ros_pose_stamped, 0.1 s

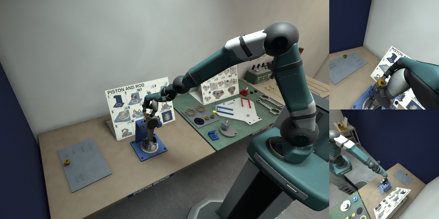R 417 -466 277, 29 7 -96, 23 -97 -1, 11, tips 16 28 124, 16 63 125, 7 45 63. Base. Camera 768 137 856, -47 -64 -61, -84 53 10
pose: {position: {x: 0.4170, y: -0.4662, z: 0.2773}, orientation: {x: -0.982, y: -0.112, z: -0.148, w: 0.020}}
gripper: {position: 0.0109}
thumb: {thumb_x: 0.0155, thumb_y: 0.0281, thumb_z: 0.1242}
index: {index_x: 0.0157, index_y: 0.0629, index_z: 0.1252}
middle: {middle_x: 0.0067, middle_y: 0.0451, middle_z: 0.0628}
base: {forward: 0.0000, left: 0.0000, turn_left: 0.000}

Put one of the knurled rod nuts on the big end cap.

pose: {position: {x: 0.3677, y: -0.4782, z: 0.2899}, orientation: {x: -0.987, y: -0.087, z: -0.138, w: 0.013}}
gripper: {position: 0.0000}
thumb: {thumb_x: 0.0161, thumb_y: 0.0417, thumb_z: 0.1203}
index: {index_x: 0.0175, index_y: 0.0499, index_z: 0.1212}
